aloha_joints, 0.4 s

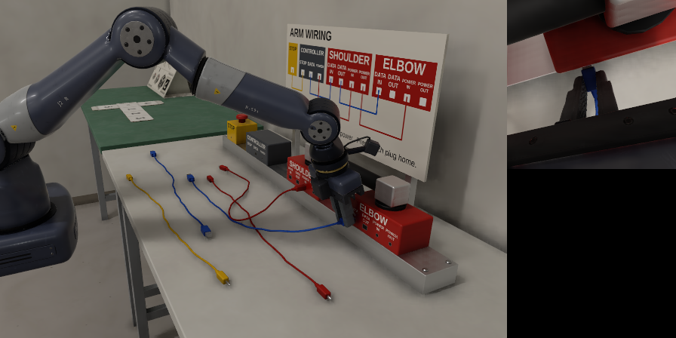R joints 30 64 46 12 53 -35, 673 -308 65, 33 0 -94, 0 -100 0, 15. Torso joints 529. Base. Camera 172 -921 467, 40 84 -36, 90 -43 0
[0.519, 1.121, 0.801, 0.207, 0.933, -0.616, 0.13, 0.529, 0.000, 0.000, 0.000]

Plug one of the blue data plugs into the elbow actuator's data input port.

[0.514, 1.137, 0.770, 0.208, 0.933, -0.609, 0.00, 0.529, 0.000, 0.000, 0.000]
